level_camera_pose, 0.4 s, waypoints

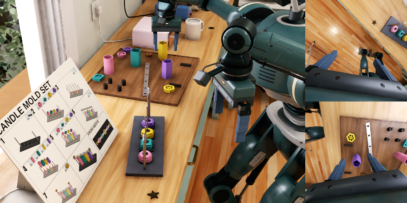R 52 611 1432, 0 100 0, -100 0 -2, 66. L 175 502 747, 0 100 0, -25 0 97, 110. Base. Camera 786, 0 51 86, 100 0 0
R513653608500600500400500498066 L544625437500600500475500597110 B500500500

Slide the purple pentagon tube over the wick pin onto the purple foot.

R515663624500600500400500497066
